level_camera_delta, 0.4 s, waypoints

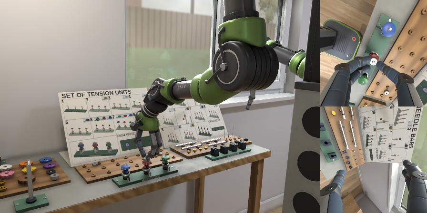R 358 167 1231, -28 72 64, -40 -69 60, 126, tips 0 -75 146, 12 74 147, -12 74 147. L -40 340 912, 0 100 0, -79 0 61, 12, tips 0 15 145, 12 -14 146, -12 -14 147. Base. Camera 423, 0 19 98, 100 -2 0

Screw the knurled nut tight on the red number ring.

R500500500i500500500m500500500 L500500499499422500501t500500500i500500501m500500500 B500500500
